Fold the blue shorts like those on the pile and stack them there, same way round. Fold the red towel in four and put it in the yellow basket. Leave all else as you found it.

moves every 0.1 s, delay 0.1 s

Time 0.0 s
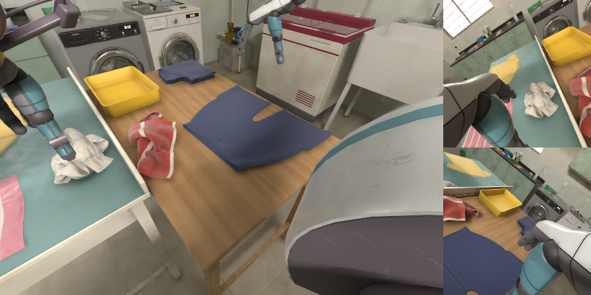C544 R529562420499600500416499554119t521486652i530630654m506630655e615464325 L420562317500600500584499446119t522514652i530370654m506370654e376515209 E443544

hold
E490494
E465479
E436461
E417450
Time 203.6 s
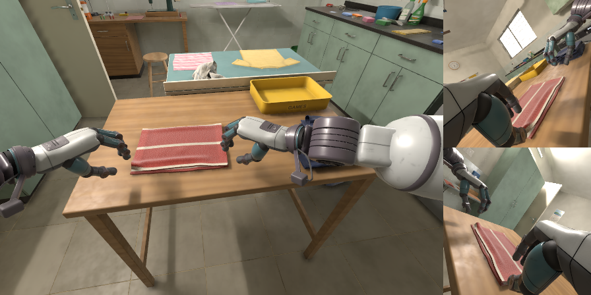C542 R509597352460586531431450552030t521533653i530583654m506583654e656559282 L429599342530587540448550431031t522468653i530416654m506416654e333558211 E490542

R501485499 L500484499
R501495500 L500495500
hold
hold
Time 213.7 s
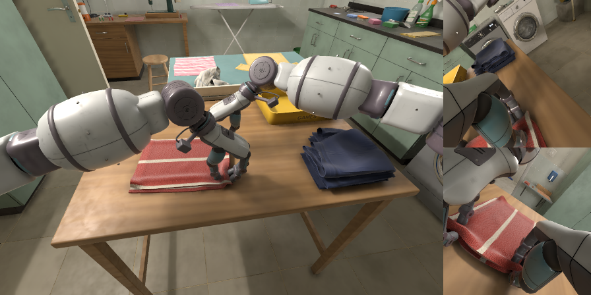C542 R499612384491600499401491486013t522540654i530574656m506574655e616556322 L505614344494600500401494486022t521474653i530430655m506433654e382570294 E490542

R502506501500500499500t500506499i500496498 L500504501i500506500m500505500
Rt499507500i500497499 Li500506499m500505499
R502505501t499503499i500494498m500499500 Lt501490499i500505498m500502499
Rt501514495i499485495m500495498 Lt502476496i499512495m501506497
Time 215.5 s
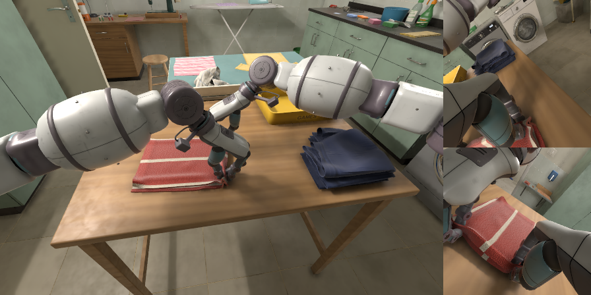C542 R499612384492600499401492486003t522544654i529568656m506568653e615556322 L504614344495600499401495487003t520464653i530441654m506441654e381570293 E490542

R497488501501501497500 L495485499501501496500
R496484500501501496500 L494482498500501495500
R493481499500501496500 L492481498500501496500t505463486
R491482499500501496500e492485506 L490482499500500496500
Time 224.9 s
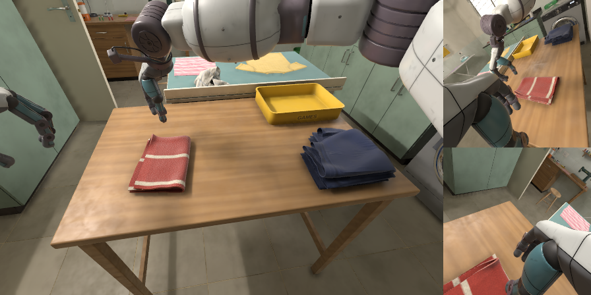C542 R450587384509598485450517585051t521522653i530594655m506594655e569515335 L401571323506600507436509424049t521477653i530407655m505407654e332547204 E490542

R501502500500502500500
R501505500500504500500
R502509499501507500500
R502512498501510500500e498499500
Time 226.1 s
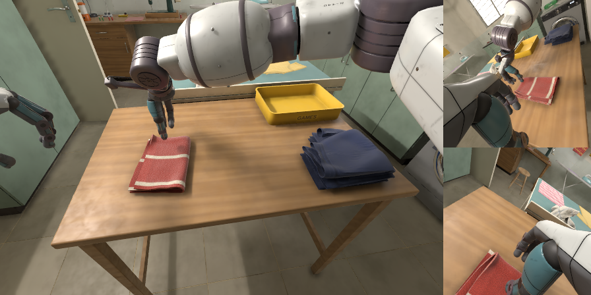C542 R453601382501599487489513599051t521522653i530594655m506594655e566517336 L401571324506600507436509424049t521477653i530407655m505407654e332547204 E490542

R501503500
hold
hold
hold
R500502500
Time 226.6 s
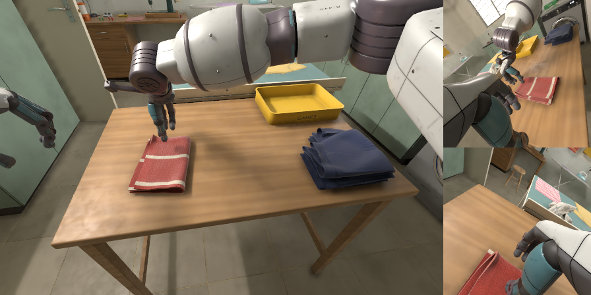C542 R453603382500599488493512599051t521522653i530594655m506594655e565518336 L401571324506600507436509424049t521477653i530407655m505407654e332547204 E490542

R500505500
R500510500e497502501
R500513500
R500514500
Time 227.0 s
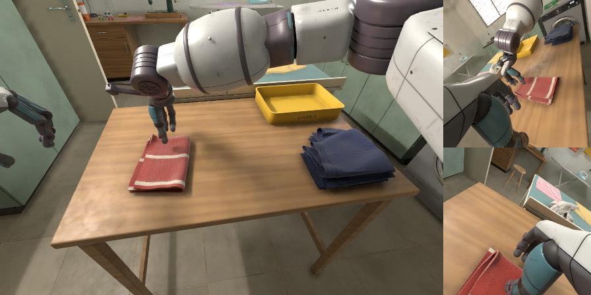C542 R453605382501599488493512599051t521522653i530594655m506594655e565518336 L401570323506600507436509424049t521477653i530407655m505407654e332547204 E490542

R500513500500500499500
R501511500
R500507500
hold
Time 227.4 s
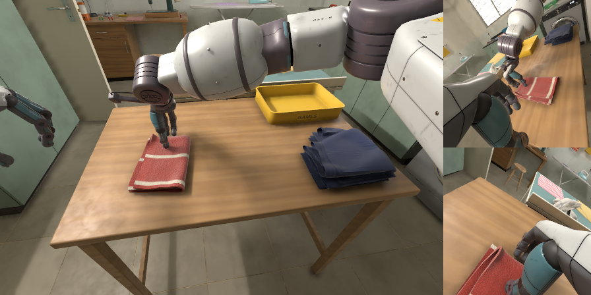C542 R453610382501599488493512599051t521522653i530594655m506594655e564521337 L401570323506600507436509424049t521477653i530407655m505407654e332547204 E490542

hold
hold
R500502499
R500503499
R500504500
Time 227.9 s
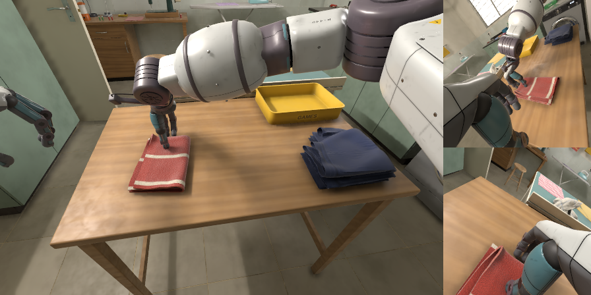C542 R453611382501599488493512599051t521522653i530594655m506594655e564522337 L401570323506600507436509424049t521477653i530407655m505407654e332547204 E490542

R500504500
R500505499
R500505499
hold
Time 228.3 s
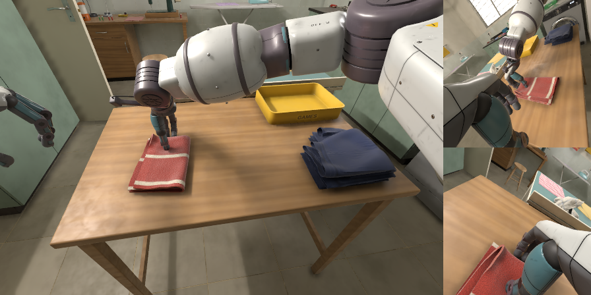C542 R453612382501599488493513599051t521523653i530594655m506594655e563523337 L401570323506600507436509424049t521477653i530407655m505407654e332547204 E490542

Rt500499500
R500504500
hold
Rt500499500
hold
Rt500498500
Ri500501500
hold
Rt500503500i500497500m500496500
R501504499t500504500i500496500m500495500
Rm500495500
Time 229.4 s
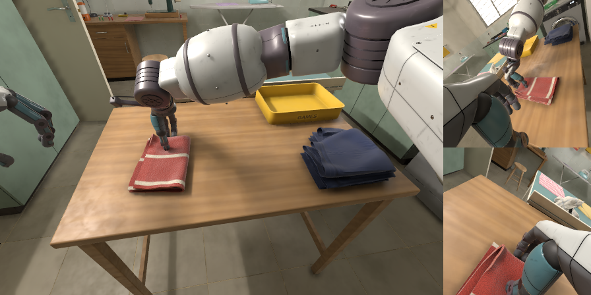C542 R453612382501599487493513599048t521523653i530592654m506591655e564523337 L401570323506600507436509424049t521477653i530407655m505407654e332547204 E490542

R500505500t500504500i500495500m500495500
Ri500496500m500495500
Rt500499500i500496500m500495500
Ri500495500m500494500
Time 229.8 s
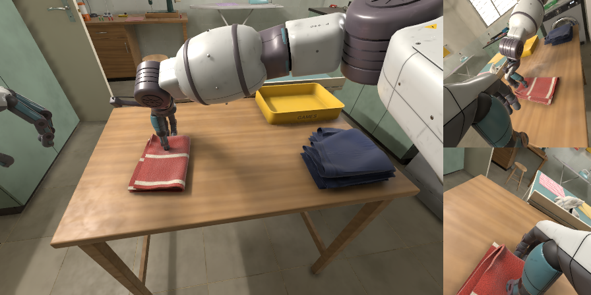C542 R453612382501599487493513599042t521524653i530587654m506586655e563523338 L401570323506600507436509424049t521477653i530407655m505407654e332547204 E490542

Rm500494500
Ri500495500m500494499
Ri500495500m500494499
Ri500495500m500495500
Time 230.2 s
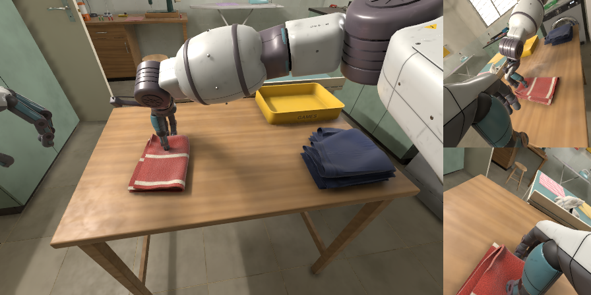C542 R453612382501599487493513599038t521523653i530582655m506579654e563523338 L401570323506600507436509424049t521477653i530407655m505407654e332547204 E490542

Ri500495500m500496500
Ri500495500m500496500
Ri500495500m500495500
Ri500495500m500495500
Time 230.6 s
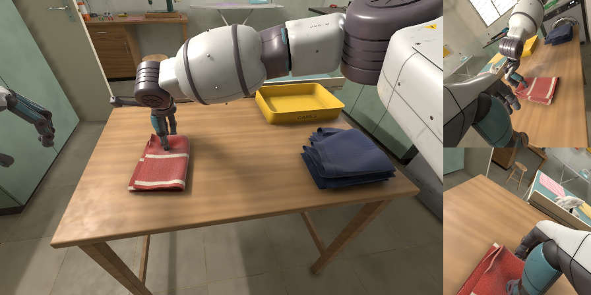C542 R453612382501599487493513599032t521523653i530576655m506574654e563523338 L401570323506600507436509424049t521477653i530407655m505407654e332547204 E490542

R501505500i500495500m500495500
Ri500495500m500495500
Ri500494500m500495500
Ri500494500m500495500
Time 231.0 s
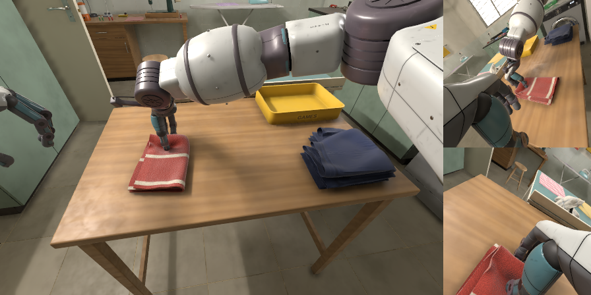C542 R453613382501599487493513599026t521523653i530571655m506568655e563523338 L401570323506600507436509424049t521477653i530407655m505407654e332547204 E490542

Ri500494500m500494500
Ri500493500m500494500
Rt500504500i500495499m500499499
R500504499t501519498i499489496m501495497
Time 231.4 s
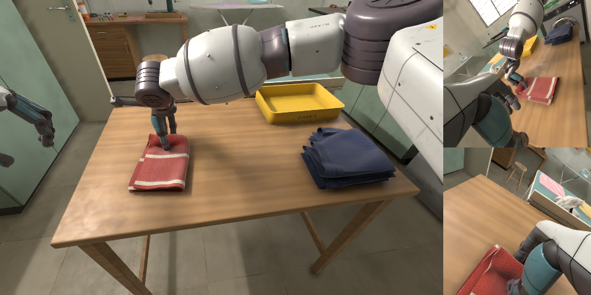C542 R453613382501599487493513599020t521522653i530564655m505563655e563523338 L401570323506600507436509424049t521477653i530407655m505407654e332547204 E490542

Rt502533493i499482491m501490494
Rt504542488i499479489m501486493
Rt504541488i498480490m501487494
hold
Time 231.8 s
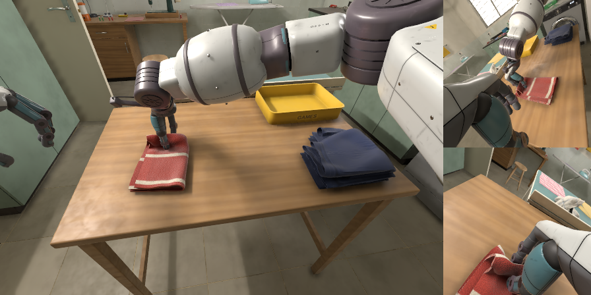C542 R453612382501599487493513599009t522530652i531559653m503560653e563523338 L401570323506600507436509424049t521477653i530407655m505407654e332547204 E490542

Rt503537488i498477489
Rt503538487
Rt503539487
hold
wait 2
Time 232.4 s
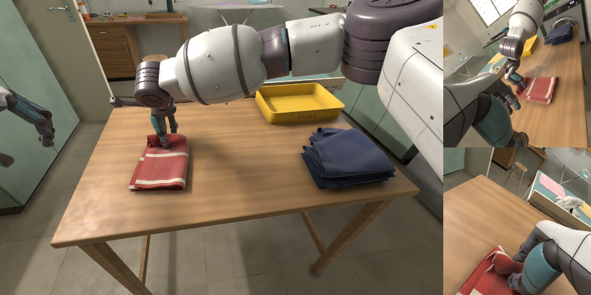C542 R453612382501599487493513599007t522532653i530559654m503560654e563523338 L401570323506600507436509424049t521477653i530407655m505407654e332547204 E490542

R501502501
R501498501500500500500
R501492501t503539487
R500485501500500500500
R500479500499500500500e501488498
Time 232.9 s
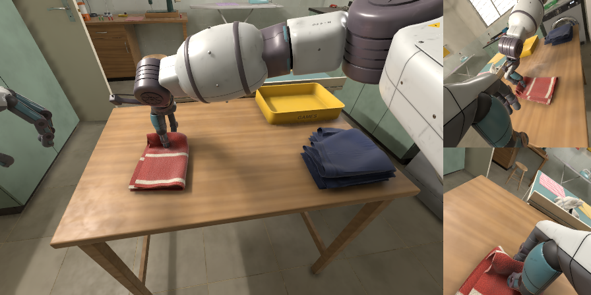C542 R453610381501599487492513599006t522533653i530559654m503560654e564522337 L402570323506600507436509424049t521477653i530407655m505407654e332547204 E490542

R500476499498500500500t503539486e500486498
R500475498e502486498 Le500497500
R500476497498500500500
R500476496
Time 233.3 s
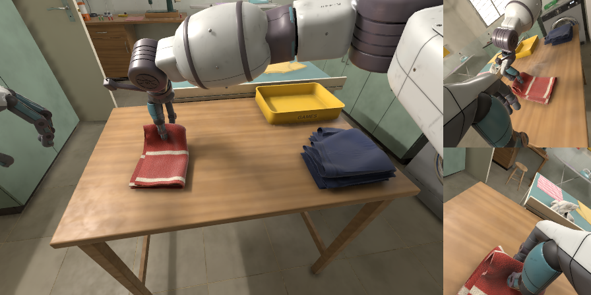C542 R453601381501599485492515599006t522533653i530559654m503560654e565517336 L402570323506600507436509424049t521477653i530407655m505407654e332547204 E490542

R500477495498500500500
R500476494
R501477493498501499500e502485496
R500477492e501485496
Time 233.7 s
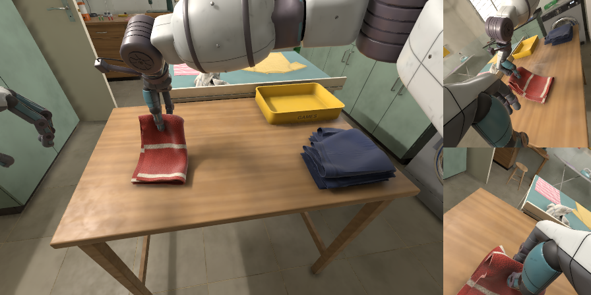C542 R453591378501599483492517598006t522533653i530559654m503560654e567513335 L402570323506600507436509424049t521477653i530407655m505407654e332546203 E490542

R500476493498500500500e502486496
R502476494498499500500
R503475495498498500500
R503474495499497500500
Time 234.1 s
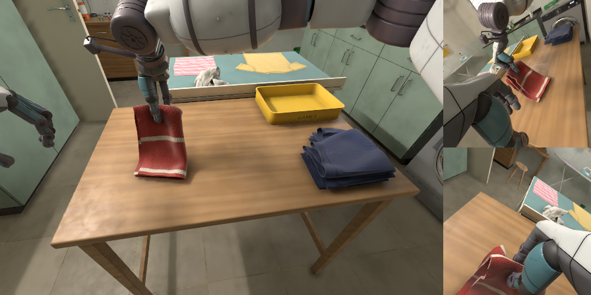C542 R454580375501598481492519598006t522533653i530559654m503560654e568507333 L401571323506600507436509424049t521477653i530407655m505407654e332546203 E490542

R503473494499496500500
R504472495499495500500e506487495
R505471496500495500500e508486494
R505474497500496500500e507489495
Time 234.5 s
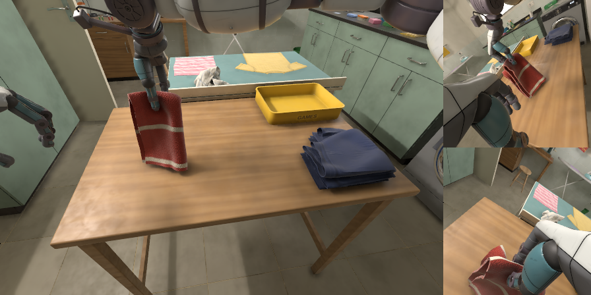C542 R455569373502598480487520597006t522533653i530559654m503560654e571502331 L401570323506600507436509424049t521477653i530407655m505407654e332546203 E490542

R505478497499496499500e506492496
R505484499499495499500e506495497
R504489501499493500500e507498498
R504492503499492500500
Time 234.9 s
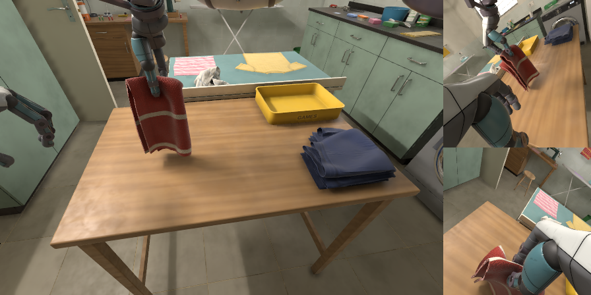C542 R458559372505598481480520596006t523533653i530559654m503560654e574498330 L401570323506600507436509424049t521477653i530407655m505407654e332546203 E490542

R505492504499491500500
R506494503499490500500
R507495503499490499500
R508495505499490499500t502539486
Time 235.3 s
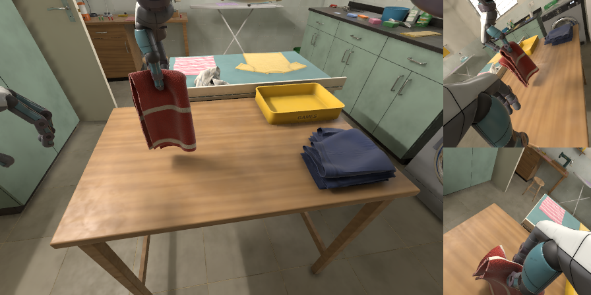C542 R460556373507598480467521592006t523533653i530559654m504559654e577499329 L401570323506600507436509424049t521477653i530407655m505407654e332546203 E490542

R509495506498490500500
R511496506498490500500
R511496506499490500500
R512496507499490499500
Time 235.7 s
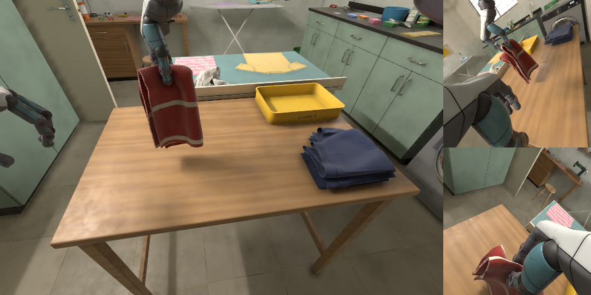C542 R464554375511597480454523586005t524533653i530559654m504559654e581501329 L401570323506600507436509424049t521477653i530407655m505407654e332546203 E490542

R512497508499490499500e508503499
R512498508499489500500e509504499
R513498509499490500500
R513499509499491499500
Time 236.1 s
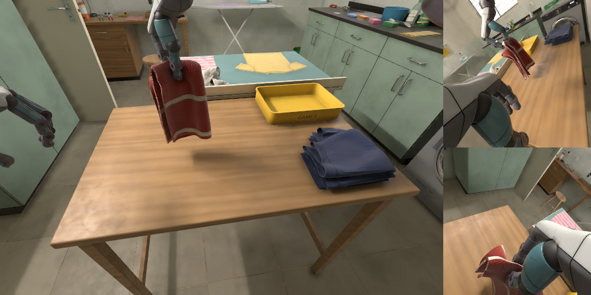C542 R469552379515597482441524577005t525533653i530560654m504559654e585503329 L402570323506600507436509424049t521477653i530407655m505407654e332546203 E490542

R511499508499492499500
R508500506499494500500
R505500504499496500500
hold
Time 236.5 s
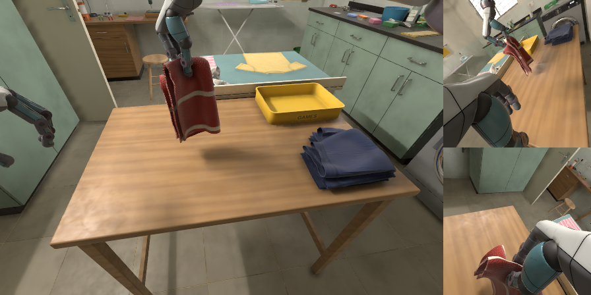C542 R474552382517597482432525569005t525533653i530560654m504559654e587506329 L401570323506600507436509424049t521477653i530407655m505407654e332546203 E490542

hold
hold
hold
hold
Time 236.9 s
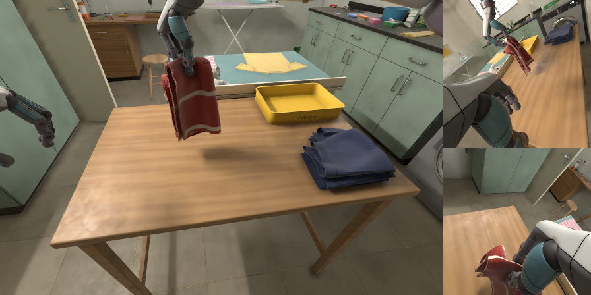C542 R475552383518597482431525568005t525533653i530560654m504559654e588507329 L401570323506600507436509424049t521477653i530407655m505407654e332546203 E490542

hold
hold
hold
hold
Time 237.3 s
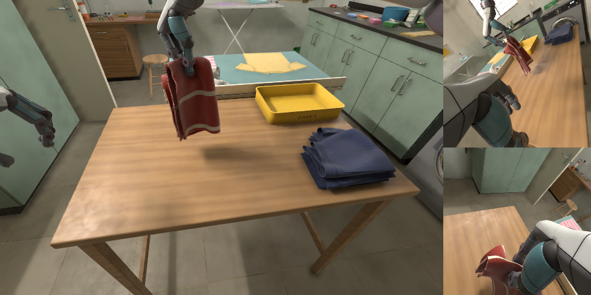C542 R475552383518597482431525568005t525533653i530560654m504559654e588507329 L401570323506600507436509424049t521477653i530407655m505407654e332546203 E490542

hold
hold
hold
hold
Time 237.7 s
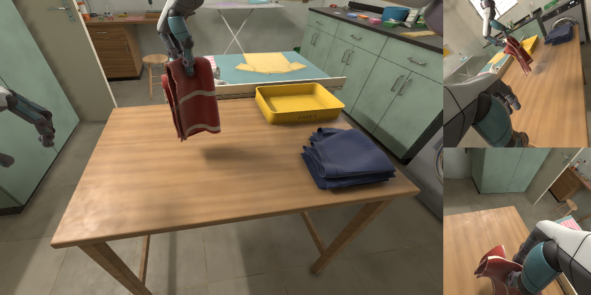C542 R475552383518597482431525568005t525533653i530560654m504559654e588507329 L401570323506600507436509424049t521477653i530407655m505407654e332546203 E490542

hold
hold
hold
hold
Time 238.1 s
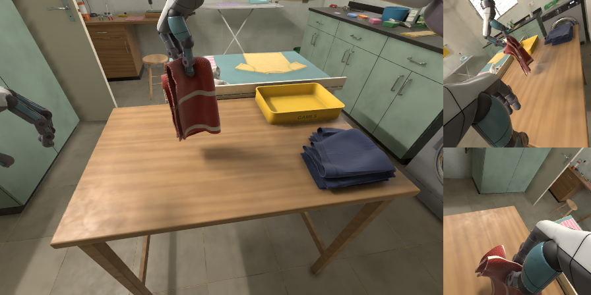C542 R475552383518597482431525568005t525533653i530560654m504559654e588507329 L401570323506600507436509424049t521477653i530407655m505407654e332546203 E490542

hold
hold
hold
hold
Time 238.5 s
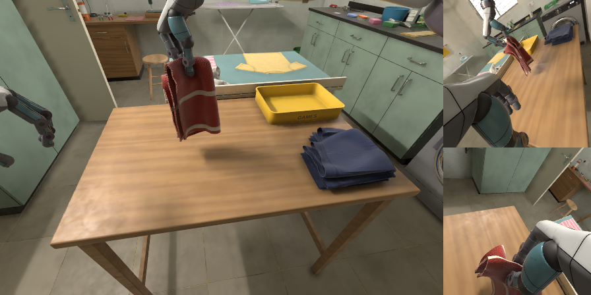C542 R475552383518597482431525568005t525533653i530560654m504559654e588507329 L401570323506600507436509424049t521477653i530407655m505407654e332546203 E490542

hold
hold
B500497500
B501494500
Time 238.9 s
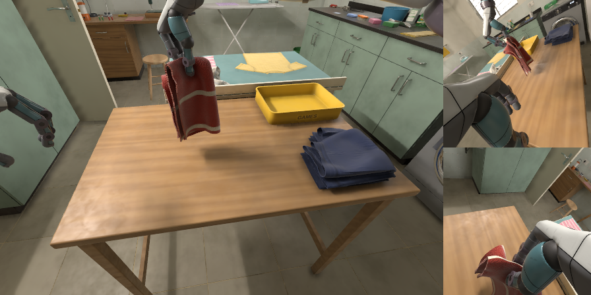C542 R475552383518597482431525568005t525533653i530560654m504559654e588507329 L402570323506600507436509424049t521477653i530407655m505407654e332546203 E490542

B502490500
B503486500
B503482500
B504478500
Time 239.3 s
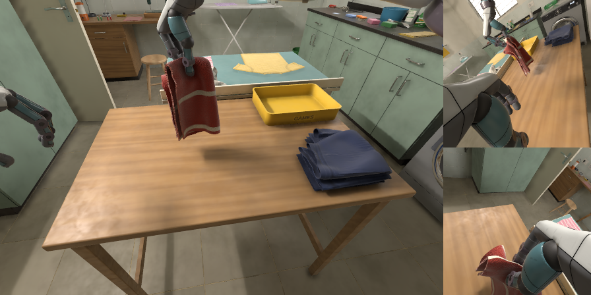C542 R475552383518597482431525568005t525533653i530560654m504559654e587507329 L402570323506600507436509424049t521477653i530407655m505407654e331546203 E490542

B505475500
B505473500
B505470500
R501500500 B506468500
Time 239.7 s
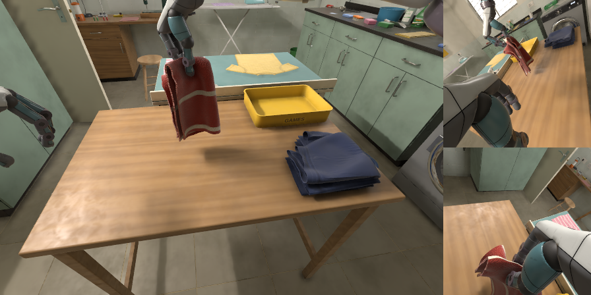C542 R475552383518597482431525568005t525533653i530560654m504559654e586507329 L402570323506600507436509424049t521477653i530407655m505407654e330546203 E490542

B507466500
B507464500
B507463500
B507462500
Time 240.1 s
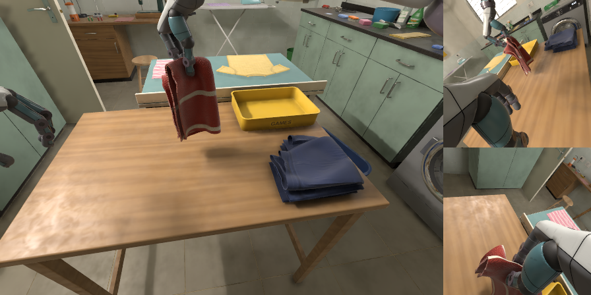C542 R475552383518597482431525568005t525533653i530560654m504559654e588507329 L401570323506600507436509424049t521477653i530407655m505407654e332546203 E490542

B507462500
B507462500
B507462500
B507462500
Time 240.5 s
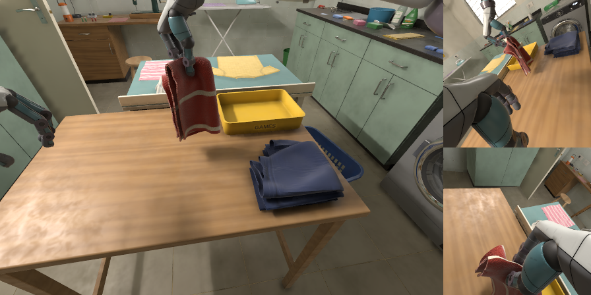C542 R475552383518597482431525568005t525533653i530560654m504559654e586507329 L401570323506600507436509424049t521477653i530407655m505407654e330546203 E490542

B507464500
B507466500
B506468500
B505470500
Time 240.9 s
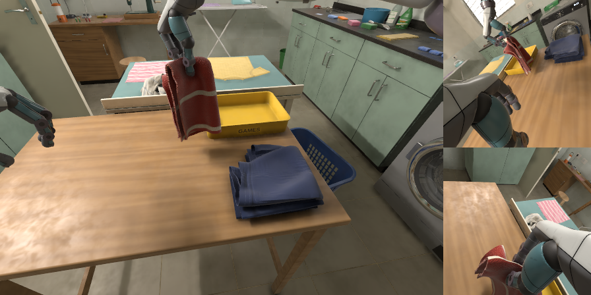C542 R475552383518597482431525568005t525533653i530560654m504559654e586507329 L401570323506600507436509424049t521477653i530407655m505407654e330546203 E490542

B505472500
B505475500
B504479500
B503482499
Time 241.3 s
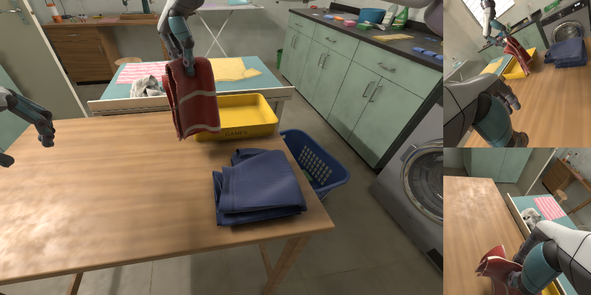C542 R475552383518597482431525568005t525533653i530560654m504559654e586507329 L401570323506600507436509424049t521477653i530407655m505407654e330546203 E490542

B503486499
R499499499 B502490500
B501493501
hold
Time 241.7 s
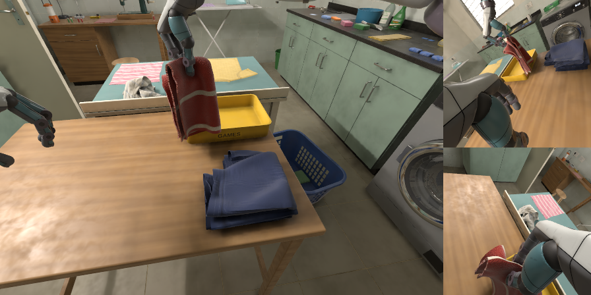C542 R475552383518597482431525568005t525533653i530560654m504559654e587507329 L401570323506600507436509424049t521477653i530407655m505407654e331546203 E490542

hold
hold
hold
hold
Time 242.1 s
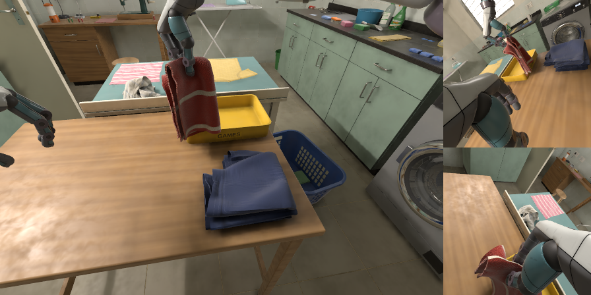C542 R475552383518597482431525568005t525533653i530560654m504559654e588507330 L402570323506600507436509424049t521477653i530407655m505407654e332546204 E490542

hold
hold
hold
hold
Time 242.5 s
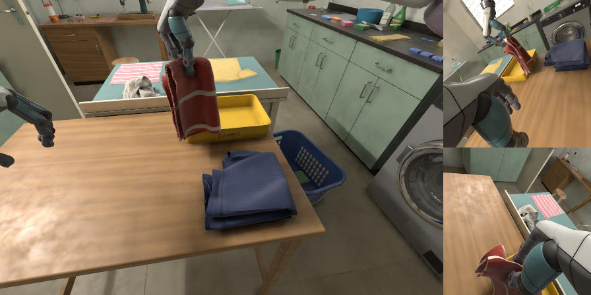C542 R475552383518597482431525568005t525533653i530560654m504559654e588507329 L401570323506600507436509424049t521477653i530407655m505407654e332546203 E490542

hold
hold
hold
hold
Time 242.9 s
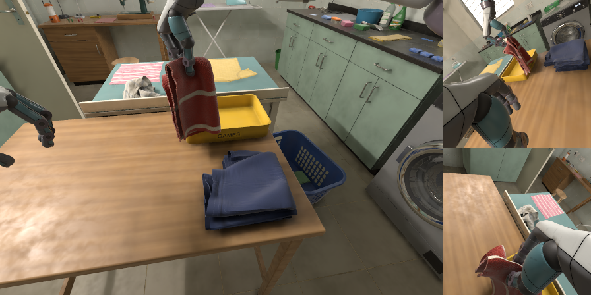C542 R475552383518597482431525568005t525533653i530560654m504559654e588507329 L401570323506600507436509424049t521477653i530407655m505407654e332546203 E490542

R502500501500499500500
R505500503500497500500
R508499506500495500500
R511499508500494500500
